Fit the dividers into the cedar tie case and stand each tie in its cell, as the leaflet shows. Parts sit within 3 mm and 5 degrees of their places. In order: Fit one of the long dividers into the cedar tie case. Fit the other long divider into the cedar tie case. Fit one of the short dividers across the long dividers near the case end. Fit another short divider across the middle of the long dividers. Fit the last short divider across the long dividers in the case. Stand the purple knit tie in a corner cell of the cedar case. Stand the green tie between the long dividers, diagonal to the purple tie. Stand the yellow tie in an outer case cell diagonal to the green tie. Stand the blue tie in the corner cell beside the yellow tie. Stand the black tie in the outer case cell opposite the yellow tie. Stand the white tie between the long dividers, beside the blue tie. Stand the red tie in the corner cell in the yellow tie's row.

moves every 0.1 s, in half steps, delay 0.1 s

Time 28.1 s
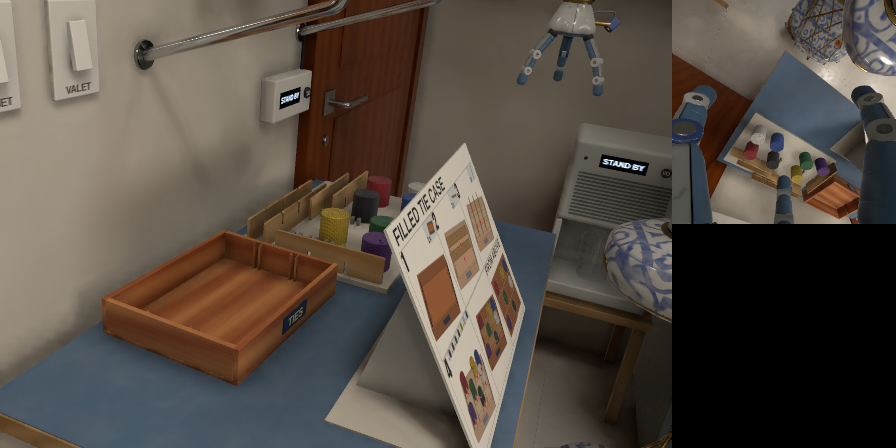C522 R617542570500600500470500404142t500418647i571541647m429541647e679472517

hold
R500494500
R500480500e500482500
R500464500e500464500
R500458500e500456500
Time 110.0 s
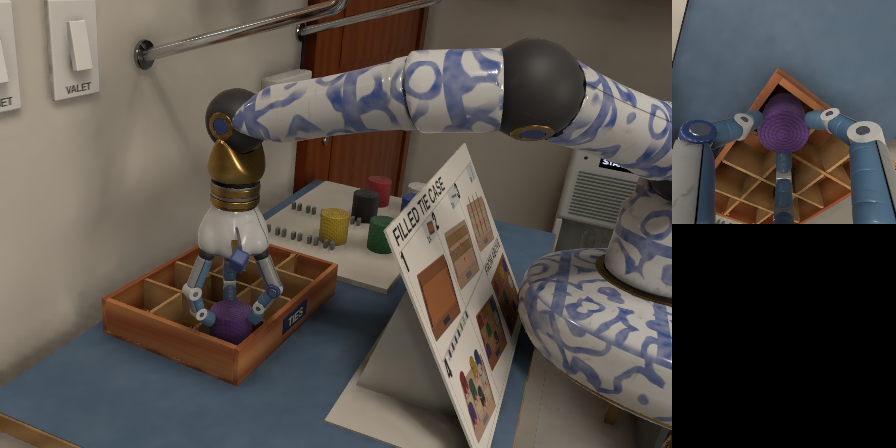C522 R475606429500600501405499531049t500467646i527517645m472516645e550522403

Rt500499500i501500500m499500500
Rt500499500i501501500m499500500
Rt500499500i501501500m499501500
Rt500498500i501501500m499501500
Rt500497500i502501500m498501500
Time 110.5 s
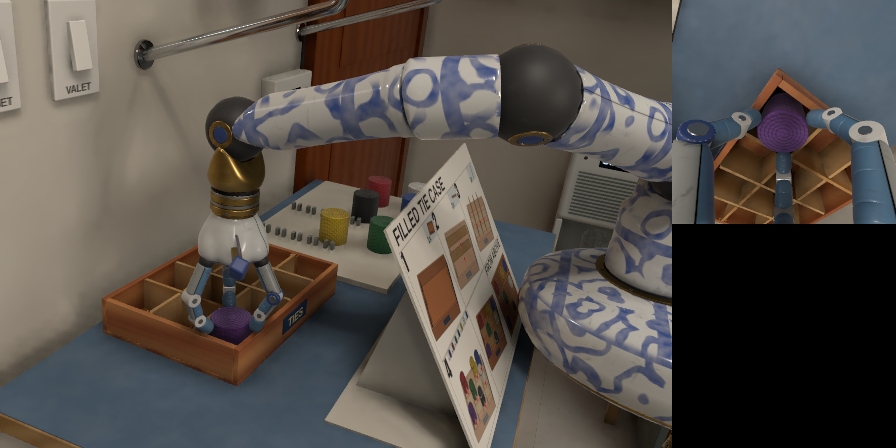C522 R475608429499600501405499531054t500465646i530518646m469517646e550523403

Rt500498499
Rt500499500i503501500m498501500
Rt500499500m498501500
Ri502501500
Ri502501500m499501500
Rt500499500
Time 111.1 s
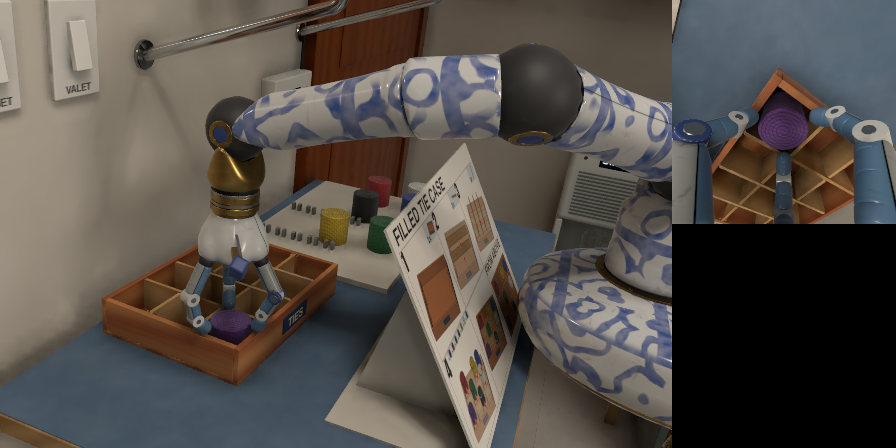C522 R475608429499600501405499531061t500462646i533520646m467519646e550523403

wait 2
R503474504t500499501
R508452513t500496501i503501501m497502501
R526460541
R543480570t500498500e511466506
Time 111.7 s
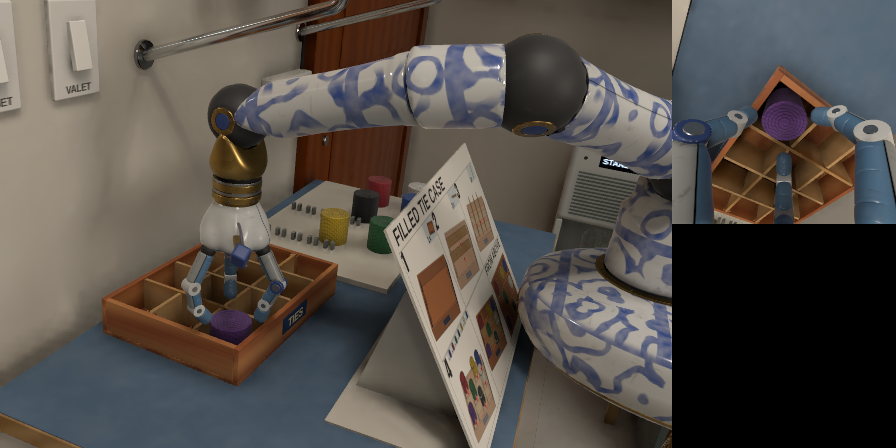C522 R476602430499600501405499530064t500460647i534520646m466520646e551520403

R551490587e508470511
R556496593e503472518
R557498595500498498500e500472526
R556500593e497476531
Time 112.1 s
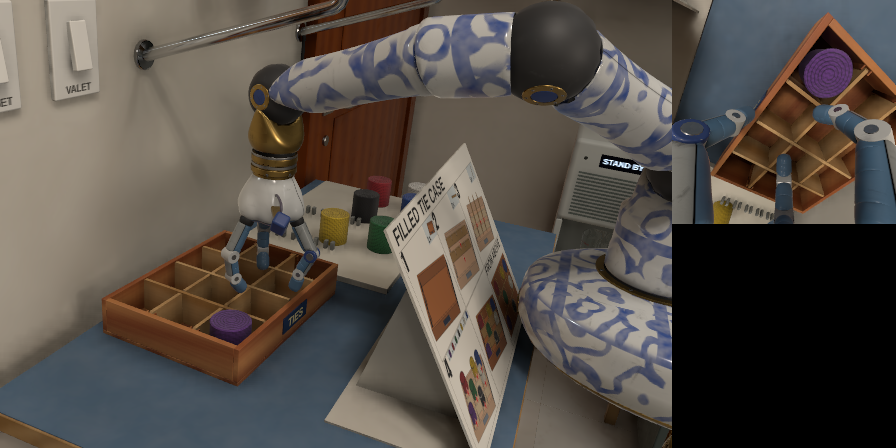C522 R488600450499600500405499530068t500458647i537521647m464521647e552511407

R557500595e495480533
R557500595e493482537
R554498593e492482542
R554498593e490486544
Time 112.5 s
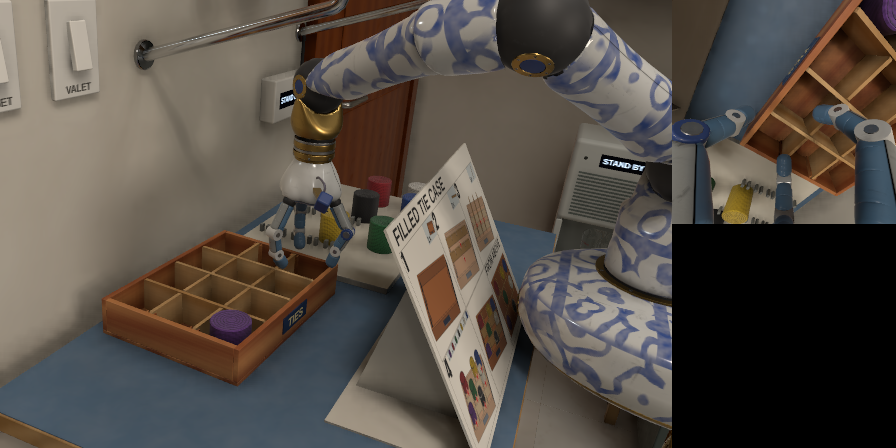C522 R499600468499600500405499530068t500458647i537521647m464521647e552507413

R556500593e489488548
R556500593500498500500e488490554
R557500595e488492558
R555498595e489496562
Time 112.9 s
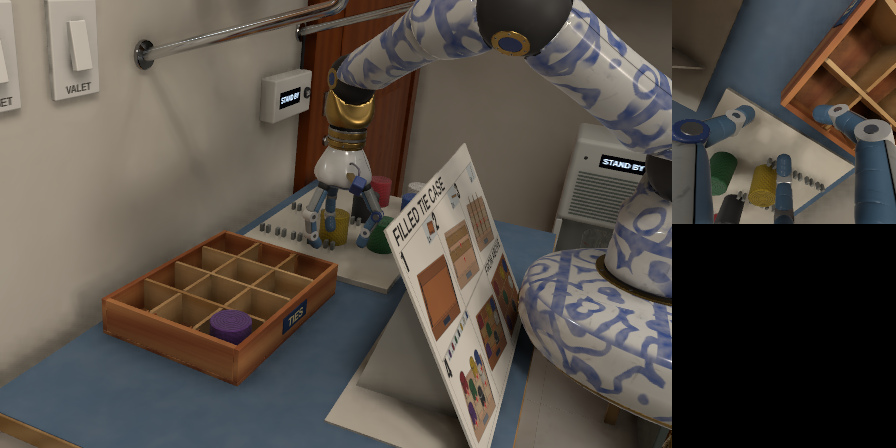C522 R511600488499600500404499529068t500458647i537521647m464521647e549504424

R554498593e491498564
R556500593e492502568
R554500593e494504570
R551500587502498500500e496506569
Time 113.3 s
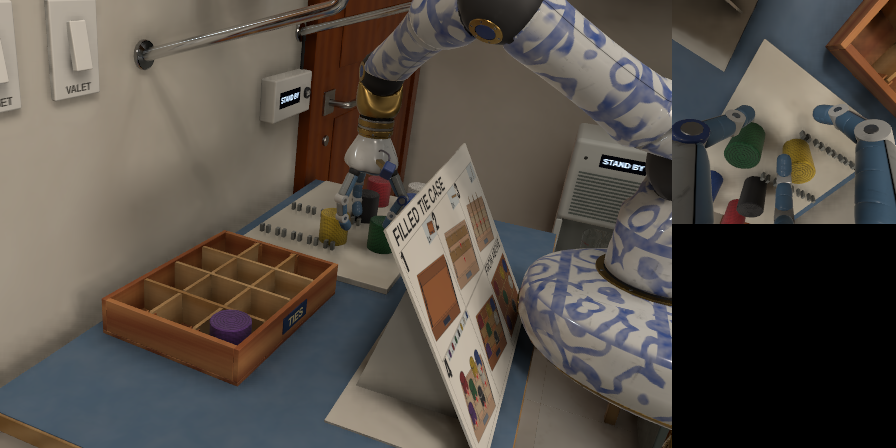C522 R524600509499600500404499529068t500458647i537521647m464521647e547504439

R543504570
R529506548
R514504524
hold
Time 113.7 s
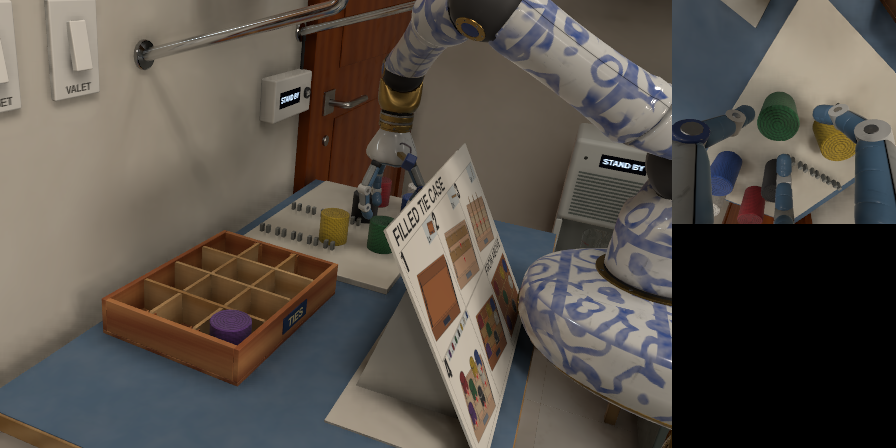C522 R533600524500600500404500528068t500458647i537521647m464521647e547505452

hold
hold
hold
hold
R502514502
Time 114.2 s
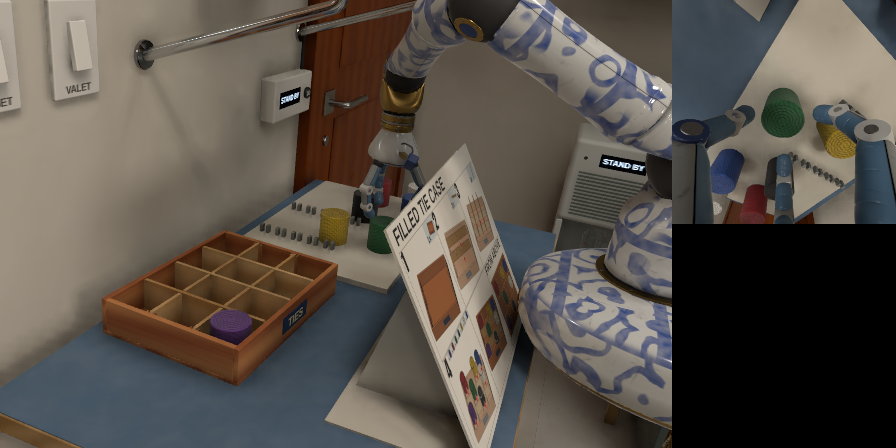C522 R533601525500600500404500528068t500458647i537521647m464521647e547505452

R502528502500500498500
R502532502
R500528500
R502516500
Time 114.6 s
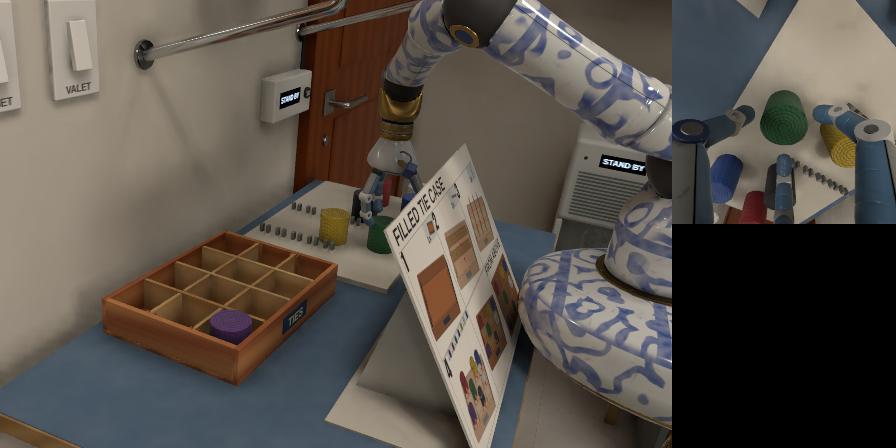C522 R534605526501600500404501528068t500458647i537521647m464521647e546507454

hold
hold
Rt500503500i497498500m503498500
Rt500505500i495497500m505497500
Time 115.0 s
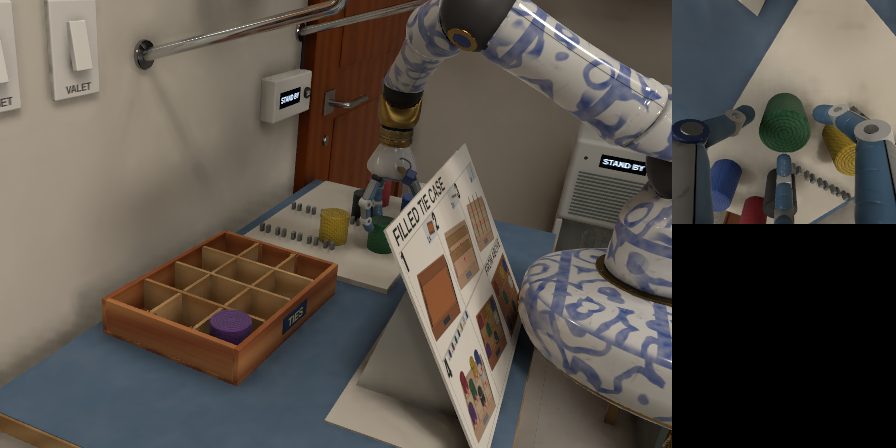C522 R534608526500600500404500528068t500458647i537521647m464521647e546508454

Rt500505500
Rt500505500i495497500m505497500
Rt500506500i495497500m505497500
Rt500505499i494497498m506496498
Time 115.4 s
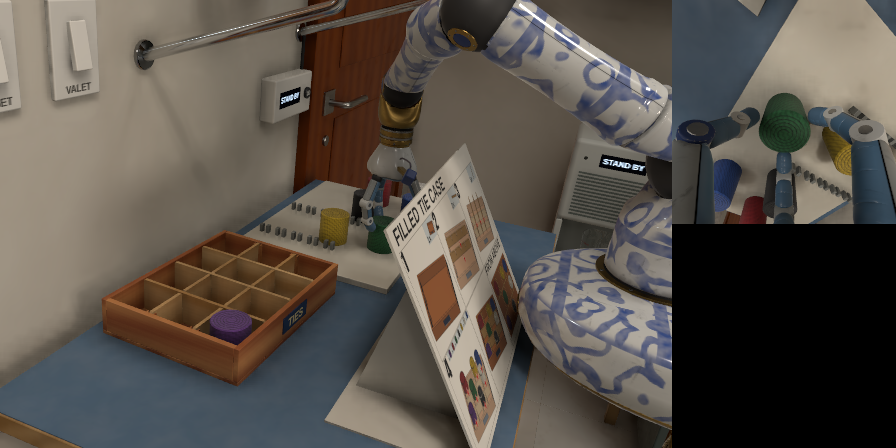C522 R534608526500600500404500528055t500465647i531517647m470518647e546508454

Rt500514496i481490493m519489493
Rt500518493i476486489m524486489
Rt500517494i478488491m522488491
Rt500516494i480489491m521489491
Rt500515495i480489492m520489492
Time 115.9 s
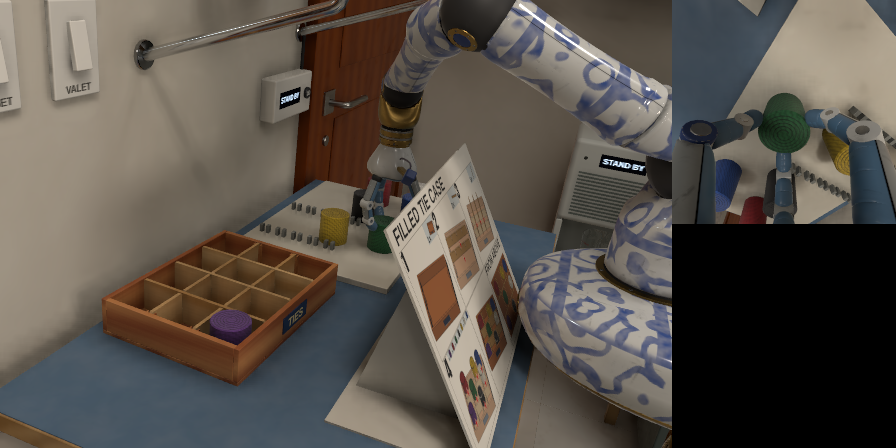C522 R534608526500600500404500528050t500467646i529516646m472516646e546508454

Ri481489492
hold
R500496498
R496480488e501492480
R494464473502500500500
R489460441
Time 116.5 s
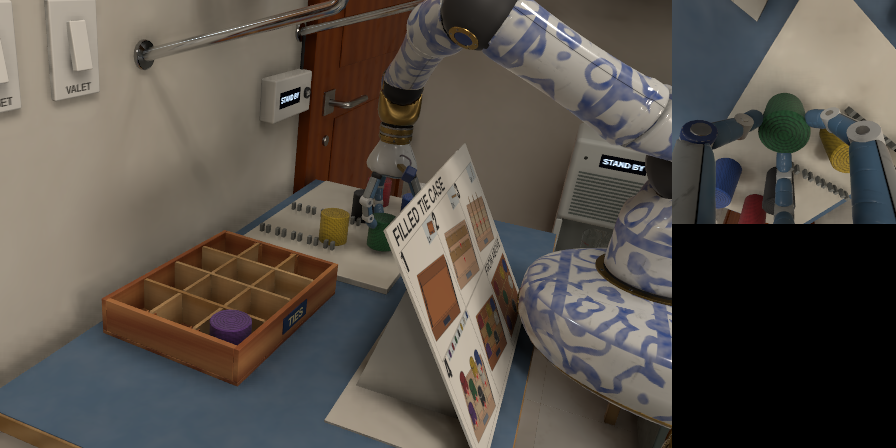C522 R533604523500600501404500528050t500467646i529516646m472516646e546506450

R485464413502498500500e520464418
R481470398502496500500e525468407
R476474390502496500500e530472405
R474478391502494500500e535476410
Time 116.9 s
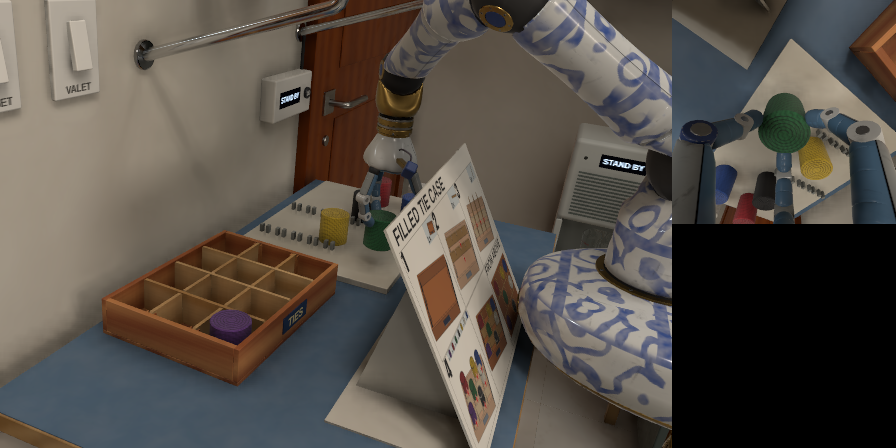C522 R530598505500600503404499526050t500467646i529516646m472516646e550500436

R472480391502490500500e538482415
R464484394500490500500e535490422
R456488395500490500500e532498429
R448492398502492500500e527508435
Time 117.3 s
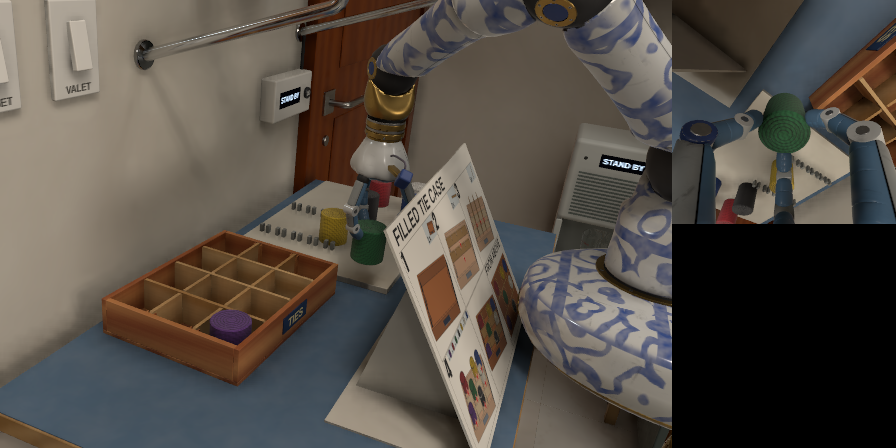C522 R522594481499600504402498520050t500467646i529516646m472516646e558496417

R439496404504496499500e518518443
R427498414502500500500e503530455
R416500426502504500500e490538471
R406500439500508500500e476544489
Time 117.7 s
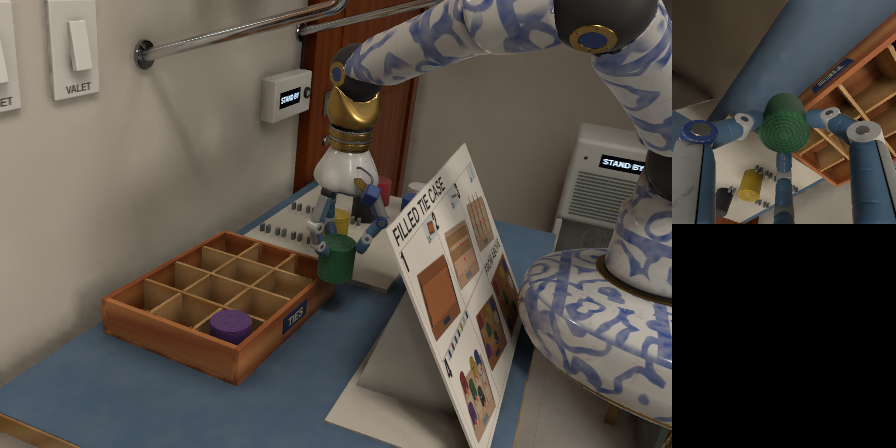C522 R508593461500600507402498518050t500467646i529516646m472516646e562500404

R396498453498510500500e461550510
R389496472494508501500e450550534
R389492488492506503500e443548555
R401492499490504503500
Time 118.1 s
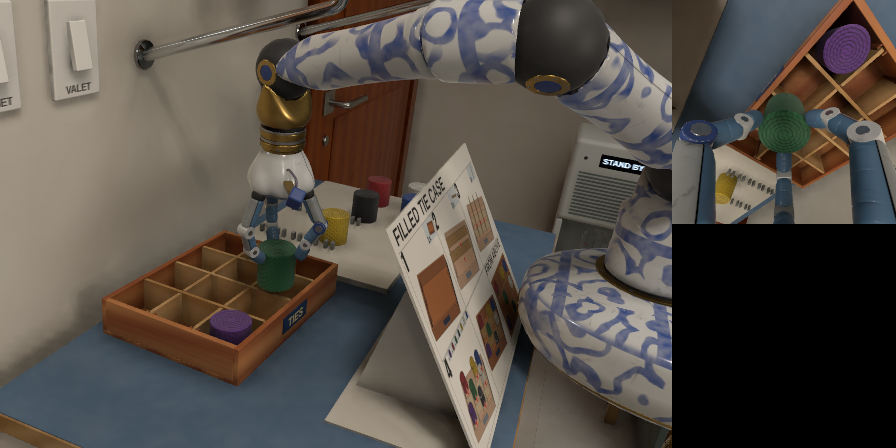C522 R485592452501600506403500524050t500467646i529516646m472516646e554511405

R418494504492502503500
R438500507492500503500
R457506508
R475504506496500503500i481488492m519488492
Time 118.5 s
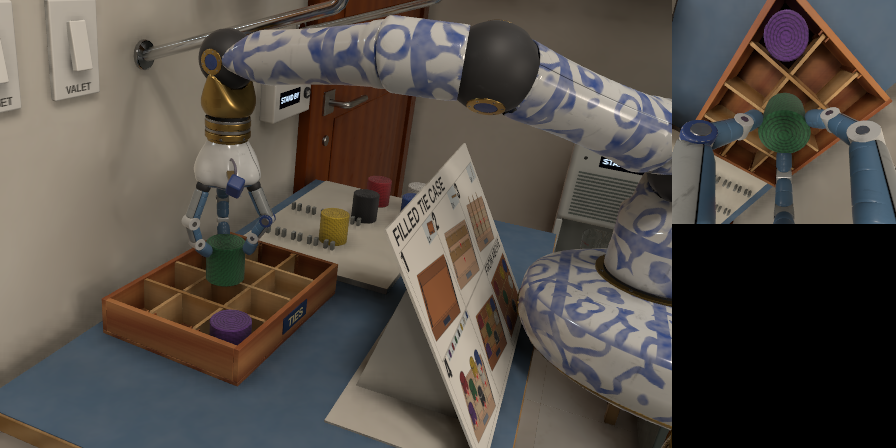C522 R469592452501600501403501525050t500467646i529516646m472516646e544520419

hold
hold
R500500502498500502500
R500500502
